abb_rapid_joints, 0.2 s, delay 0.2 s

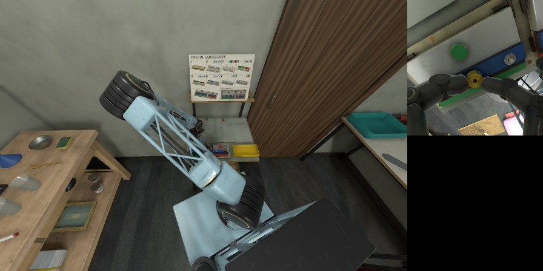R joints -36 56 -46 126 69 36 82, 535 -45 47, -9 -6 -99, -80 -59 11, 16, tips 0 -21 158, 30 95 176, 0 18 161, -30 95 177. Torso joints 612. Camera 9 171 937, 57 -27 -78, -43 -90 0
MoveAbsJ [-35.7,56.0,-45.6,126.0,68.8,36.1,81.6], vmax, fine, tool0;
g_MoveTo 15.7;
Set_thumb [0.0,-20.8,158.0];
Set_index [30.3,94.9,176.0];
Set_middle [0.0,18.2,160.8];
Set_ring [-30.3,94.8,176.6];
Set_torso [611.5];

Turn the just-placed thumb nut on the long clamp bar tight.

MoveAbsJ [-35.8,56.1,-45.7,126.0,68.8,36.2,81.8], vmax, fine, tool0;
g_MoveTo 21.6;
Set_thumb [0.0,-24.3,157.9];
Set_index [30.3,102.9,172.0];
Set_middle [0.0,21.6,160.8];
Set_ring [-30.3,103.8,172.6];
